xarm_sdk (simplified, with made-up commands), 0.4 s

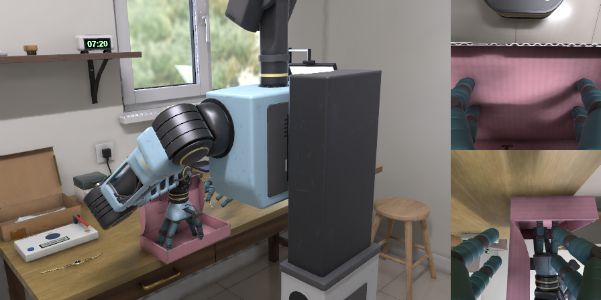R 459 -162 91, -1 82 -57, -100 -1 0, 59, tips 19 -38 131, 19 38 131, -19 38 131, -19 -38 131. L 404 21 14, 0 0 -100, -1 100 0, 112, tips 18 66 131, 19 -66 131, -19 -66 132, -19 66 131. Base. Camera -535 673 584, 72 -65 -25, -67 -74 -3
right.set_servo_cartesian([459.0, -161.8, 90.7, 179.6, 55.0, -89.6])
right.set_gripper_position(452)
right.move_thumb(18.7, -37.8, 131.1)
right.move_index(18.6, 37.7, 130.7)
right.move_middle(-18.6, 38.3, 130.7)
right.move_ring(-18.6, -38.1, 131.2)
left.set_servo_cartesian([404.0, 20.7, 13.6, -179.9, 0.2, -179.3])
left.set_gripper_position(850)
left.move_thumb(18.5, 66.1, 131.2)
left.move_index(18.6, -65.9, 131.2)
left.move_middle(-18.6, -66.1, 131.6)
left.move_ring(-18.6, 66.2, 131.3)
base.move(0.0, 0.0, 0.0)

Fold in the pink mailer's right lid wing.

right.set_servo_cartesian([458.1, -185.6, 96.3, 179.6, 55.1, -89.7])
right.set_gripper_position(456)
right.move_thumb(18.7, -37.7, 131.1)
right.move_index(18.6, 38.1, 130.7)
right.move_middle(-18.6, 37.9, 130.3)
right.move_ring(-18.6, -38.9, 130.6)
left.set_servo_cartesian([403.6, 21.7, 4.8, -180.0, 0.0, -179.3])
left.set_gripper_position(769)
left.move_thumb(18.5, 61.3, 132.5)
left.move_index(18.6, -63.0, 131.9)
left.move_middle(-18.6, -63.6, 132.3)
left.move_ring(-18.6, 62.9, 132.1)
base.move(0.0, 0.1, 0.0)
